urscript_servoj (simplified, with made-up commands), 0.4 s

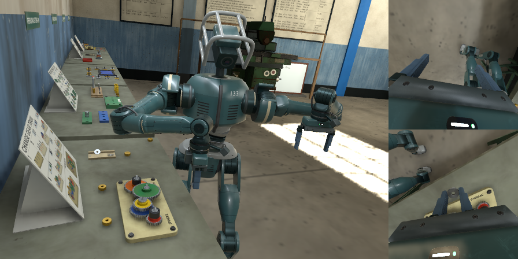R joints 80 28 -77 101 -98 100 -23, 447 -86 111, 1 0 -100, 100 6 1, 27. L joints 148 95 -122 132 -75 112 -139, 272 373 208, -1 0 -100, 0 -100 0, 110. Torso joints 399. Base. Camera 1277 -155 607, -94 5 -34, 2 99 10
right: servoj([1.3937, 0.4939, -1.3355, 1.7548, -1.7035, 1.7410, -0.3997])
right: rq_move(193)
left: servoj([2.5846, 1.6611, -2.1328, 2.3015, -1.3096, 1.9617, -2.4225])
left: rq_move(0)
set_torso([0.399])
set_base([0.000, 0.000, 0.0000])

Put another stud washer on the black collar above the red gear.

right: servoj([1.3933, 0.4942, -1.3357, 1.7525, -1.7035, 1.7402, -0.4022])
right: rq_move(219)
left: servoj([2.5836, 1.6578, -2.1343, 2.3002, -1.3093, 1.9591, -2.4217])
set_base([0.021, 0.021, -0.0917])
